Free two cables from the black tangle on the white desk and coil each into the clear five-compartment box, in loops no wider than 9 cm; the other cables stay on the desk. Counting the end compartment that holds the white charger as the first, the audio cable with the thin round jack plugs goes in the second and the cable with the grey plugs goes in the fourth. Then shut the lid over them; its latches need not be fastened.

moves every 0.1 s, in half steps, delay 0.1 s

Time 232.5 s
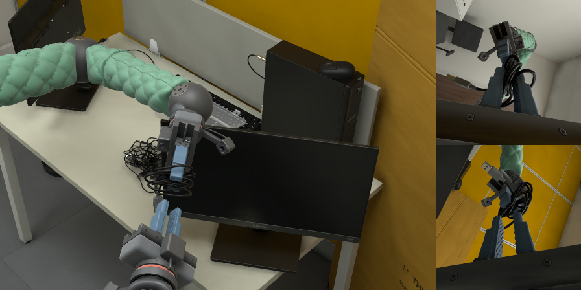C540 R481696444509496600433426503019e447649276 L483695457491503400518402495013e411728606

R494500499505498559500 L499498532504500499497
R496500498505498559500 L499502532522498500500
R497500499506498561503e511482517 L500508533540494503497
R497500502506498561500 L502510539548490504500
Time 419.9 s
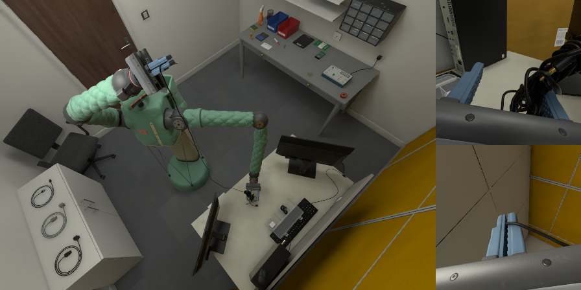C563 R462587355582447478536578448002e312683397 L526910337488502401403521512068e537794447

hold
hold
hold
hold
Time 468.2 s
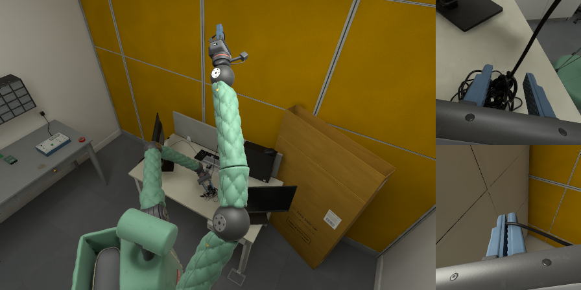C544 R511585504494448585538578550002e521679347 L505922554551552432418505443044e406798545

L496496499500500500500
R494496496 L489494506
L481492518
L476490528
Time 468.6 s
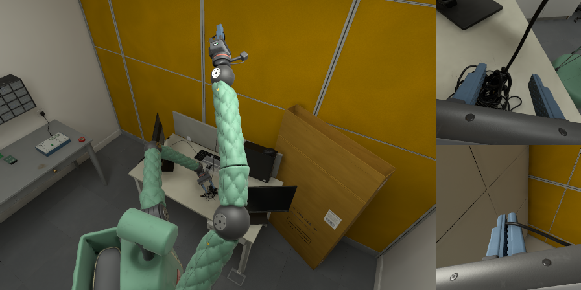C544 R511585505494447585538578550002e521680348 L504922555551553432418505443060e405797545

L472488535
L470486536500500500494
L474480528494502494500
L482472521487502488489
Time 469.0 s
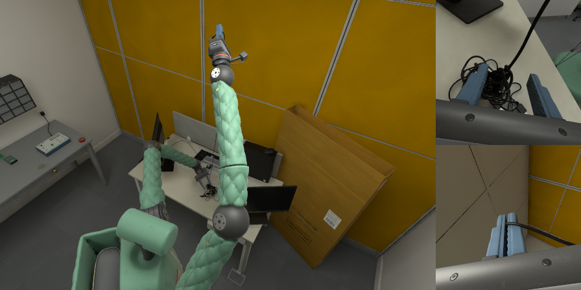C544 R511585505494447585538578550002e521680349 L498920564551551431418505443054e405796545

L491466510481502481500
R497496492 L494462502479502478500
L497474499486500486500
hold
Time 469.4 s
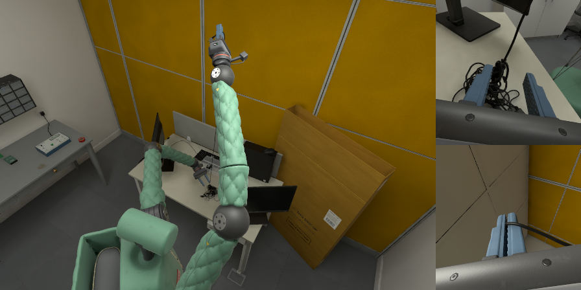C544 R511585505494447585538578550002e521680349 L496914565556535425418508443044e406799545

L499494496499500498500
hold
hold
hold
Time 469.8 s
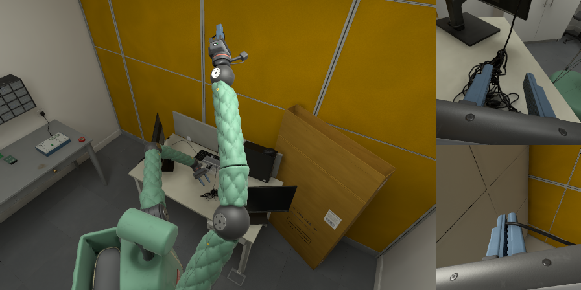C544 R511585505494447585538578550002e521680348 L496914565556534424418508443044e406799545

hold
hold
hold
hold
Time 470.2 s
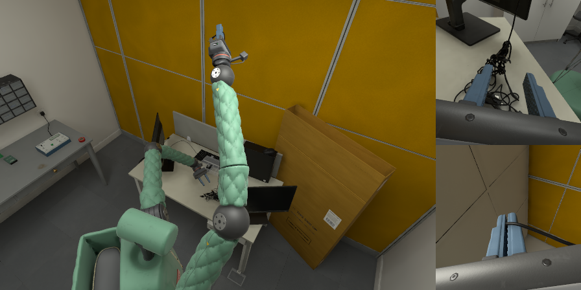C544 R511585505494447585538578550002e521680349 L496914565556534424418508443044e406799545

hold
hold
hold
hold
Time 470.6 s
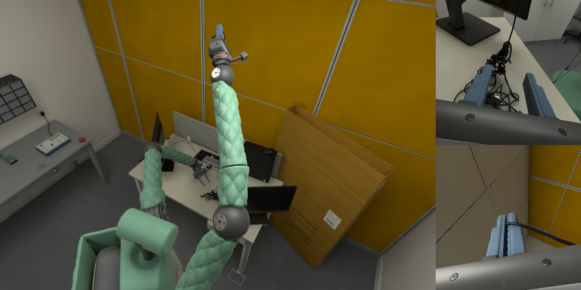C544 R511585505494447585538578550002e521680348 L496914565556534424418508443044e406799545

hold
hold
hold
hold
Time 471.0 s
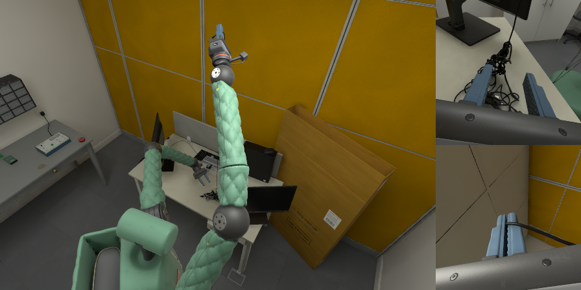C544 R511585505494447585538578550002e521680349 L496914565556534424418508443044e406799545

hold
hold
hold
hold
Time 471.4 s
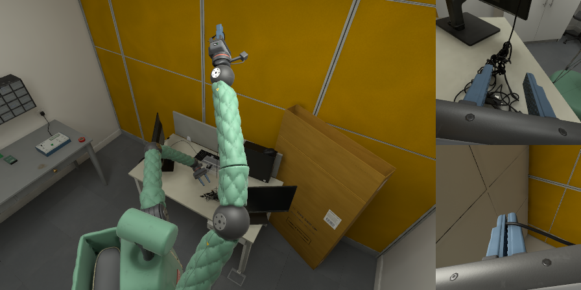C544 R511585505494447585538578550002e521680349 L496914565556534424418508443044e406799545

hold
hold
hold
hold
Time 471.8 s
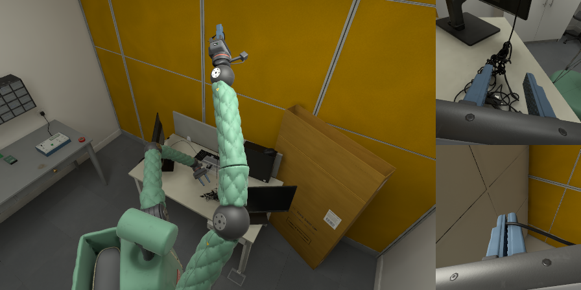C544 R511585505494447585538578550002e521680349 L496914565556534424418508443044e406799545

hold
hold
hold
hold
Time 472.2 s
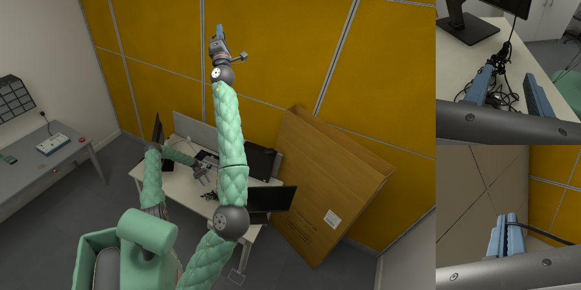C544 R511585505494447585538578550002e521680349 L496914565556534424418508443044e406799545

hold
hold
hold
hold
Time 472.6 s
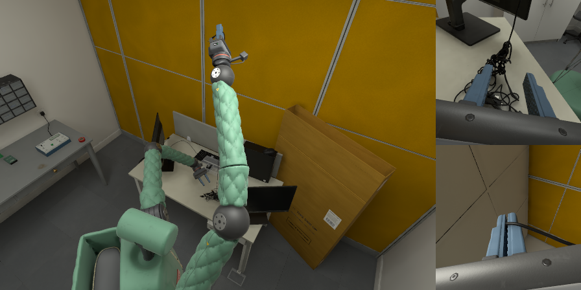C544 R511585505494447585538578550002e521680349 L496914565556534424418508443044e406799545

hold
hold
hold
hold
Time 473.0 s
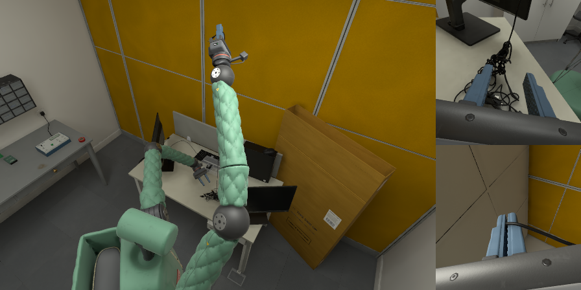C544 R511585505494447585538578550002e521680349 L496914565556534424418508443044e406799545

hold
hold
hold
hold
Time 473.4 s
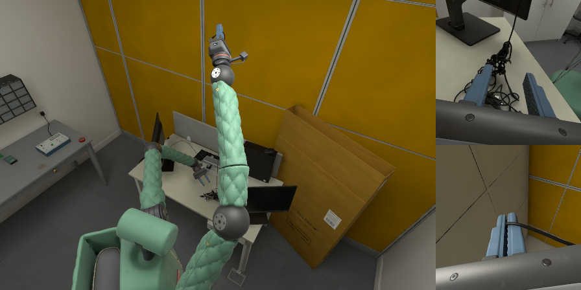C544 R511585505494447585538578550002e521680349 L496914565556534424418508443044e406799545

hold
hold
hold
hold
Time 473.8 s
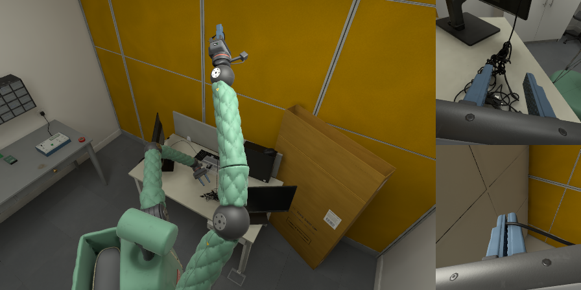C544 R511585505494447585538578550002e521680349 L496914565556534424418508443044e406799545

hold
hold
hold
hold
